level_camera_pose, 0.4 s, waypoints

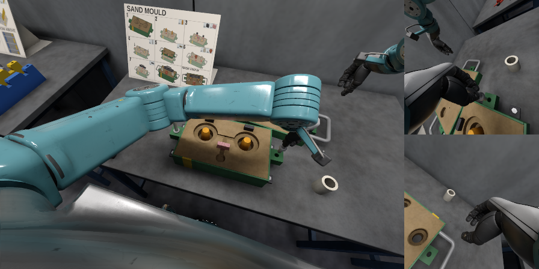R 468 354 417, -1 100 1, 41 0 91, 27, tips 15 26 125, 24 68 126, 6 68 125. L 237 377 224, 0 100 0, -83 0 -56, 2, tips 15 -38 124, 24 -54 125, 6 -57 125. Base. Camera 527, 0 84 55, 100 0 0
R617589354499600501541500591027t500500500i500500500m500500500 L559594306500600500417500444002t500500500i500500500m500500500 B500500500

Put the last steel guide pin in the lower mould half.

L559606306505600504417507444000t500491497i499504498m500506497
